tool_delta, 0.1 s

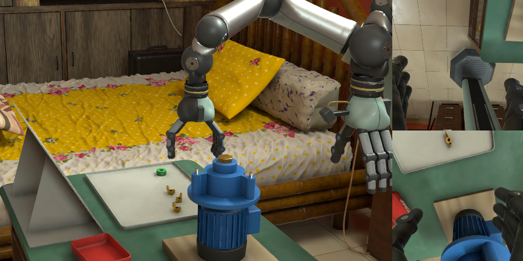R 9 560 1549, -1 100 1, 97 0 24, 98, tips 0 -58 145, 23 57 146, 0 57 147, -23 57 146. L 316 442 1147, 0 100 0, -37 0 93, 126, tips 0 76 145, 23 -74 147, 0 -74 147, -23 -74 147. Base. Camera 781, 1 31 95, 100 -2 0

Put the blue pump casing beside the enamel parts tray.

R463506452500500505499t500500500i500499500m500500500r500500500 L500500500 B500500500
